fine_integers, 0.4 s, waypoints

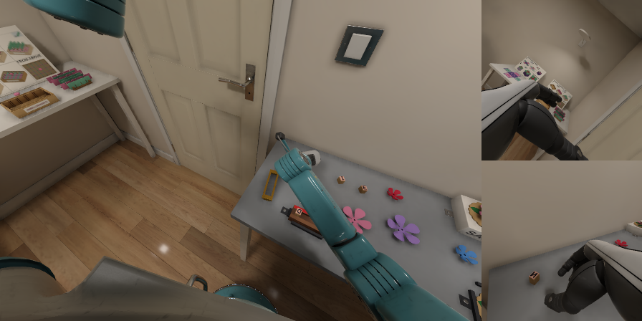R 594 -70 71, 54 26 -80, 43 -90 0, 23, tips 15 21 124, 15 73 125, 7 44 74. L 450 368 542, 93 35 -10, 35 -94 0, 96, tips 15 12 123, 21 -106 124, 4 -106 125. Base. Camera 141 21 560, 62 17 -77, 26 -96 0
59391,-6997,7058,-27845,-6339,-9194,2259,1538,2061,12443,1549,7287,12525,658,4352,7395,45042,36766,54182,-21337,-3865,-19290,9600,1513,1195,12311,2122,-10563,12425,408,-10617,12530,0,0,0

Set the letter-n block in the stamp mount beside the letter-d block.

62234,-6713,6392,-28694,-4165,-9508,2276,1550,2045,12445,1550,7194,12525,658,4355,7409,45054,36752,54182,-21340,-3855,-19294,9600,1512,1192,12312,2123,-10560,12426,408,-10614,12531,-26,-15,-3
